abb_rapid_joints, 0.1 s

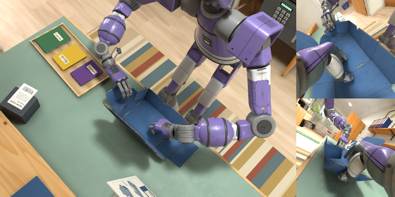R joints 26 49 -26 94 126 -54 -98, 378 -146 781, 13 57 -81, 18 79 59, 54, tips 15 11 125, 21 80 125, 4 80 125, -13 80 122. L joints 51 45 -49 102 77 -61 -54, 394 112 753, 1 0 -100, -3 100 0, 53, tips 15 -12 125, 21 -80 125, 4 -81 126, -13 -80 121. Torso joints 430. Base. Camera 961 435 2167, -40 -30 -87, -70 71 7
T_ROB_R: MoveAbsJ [26.2,49.0,-26.2,94.0,125.6,-54.1,-98.1], vmax, fine, tool0;
T_ROB_R: g_MoveTo 53.9;
T_ROB_R: Set_thumb [14.8,11.4,124.6];
T_ROB_R: Set_index [21.4,80.2,125.1];
T_ROB_R: Set_middle [3.6,80.4,124.9];
T_ROB_R: Set_ring [-12.7,80.5,121.8];
T_ROB_L: MoveAbsJ [50.9,44.7,-49.4,102.4,76.9,-61.4,-54.5], vmax, fine, tool0;
T_ROB_L: g_MoveTo 53.1;
T_ROB_L: Set_thumb [14.8,-12.4,124.6];
T_ROB_L: Set_index [21.1,-79.6,125.5];
T_ROB_L: Set_middle [3.9,-81.4,125.5];
T_ROB_L: Set_ring [-12.6,-80.5,121.5];
Set_torso [429.7];
Set_base [0.0,0.0,0.0];

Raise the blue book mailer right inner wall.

T_ROB_R: MoveAbsJ [26.2,50.4,-26.0,99.2,124.5,-51.4,-94.0], vmax, fine, tool0;
T_ROB_R: g_MoveTo 52.0;
T_ROB_R: Set_thumb [15.6,13.6,124.5];
T_ROB_R: Set_index [21.4,80.3,125.1];
T_ROB_R: Set_ring [-12.8,79.7,121.8];
T_ROB_L: MoveAbsJ [50.3,44.2,-49.9,100.3,76.8,-60.8,-56.0], vmax, fine, tool0;
T_ROB_L: g_MoveTo 38.3;
T_ROB_L: Set_thumb [12.9,-21.4,124.5];
T_ROB_L: Set_index [21.1,-81.9,125.5];
T_ROB_L: Set_middle [3.9,-74.5,125.6];
T_ROB_L: Set_ring [-12.6,-80.7,121.5];
